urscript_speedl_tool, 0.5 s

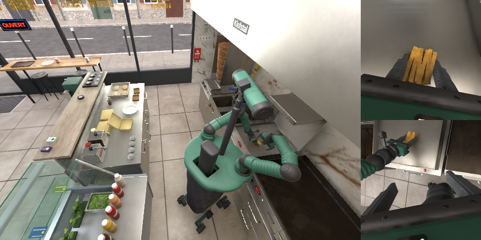R 712 1047 797, 13 90 41, 48 31 -82, 110. L 863 1355 1037, 64 77 -5, -7 -1 -100, 52. Base. Camera 1435, 0 69 72, 100 0 0

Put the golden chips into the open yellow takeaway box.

speedl(in_tool([0.000, 0.000, 0.000, 0.00, 0.00, 0.00]), a=5) # right
rq_move(0) # right
speedl(in_tool([0.023, 0.000, -0.032, 0.00, 0.00, 0.00]), a=5) # left
rq_move(144) # left
set_base([0.000, 0.000, 0.000])
